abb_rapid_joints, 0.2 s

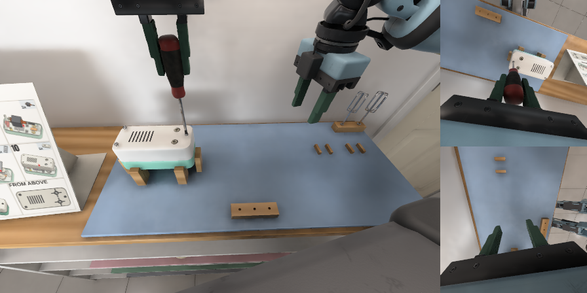R joints 143 56 -94 111 -70 102 -33, 439 -278 208, 0 0 -100, -100 0 0, 52. L joints 145 3 -84 66 -67 107 -121, 493 -19 305, 0 1 -100, 15 99 1, 31. Torso joints 404. Base. Head -15 48. Camera 191 -20 427, 65 -17 -74, -26 -97 0
T_ROB_R: MoveAbsJ [142.9,56.4,-93.6,111.5,-69.5,101.6,-33.3], vmax, fine, tool0;
T_ROB_R: g_MoveTo 51.9;
T_ROB_L: MoveAbsJ [144.5,2.5,-84.3,65.6,-67.1,107.5,-121.0], vmax, fine, tool0;
T_ROB_L: g_MoveTo 31.1;
Set_torso [403.8];
Set_base [0.0,0.0,0.0];
Set_head [-14.9,48.0];

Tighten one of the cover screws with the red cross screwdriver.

T_ROB_R: MoveAbsJ [143.0,56.3,-93.6,111.4,-69.5,101.7,-33.3], vmax, fine, tool0;
T_ROB_L: MoveAbsJ [142.7,2.5,-81.6,66.3,-69.7,108.6,-146.9], vmax, fine, tool0;
T_ROB_L: g_MoveTo 17.8;
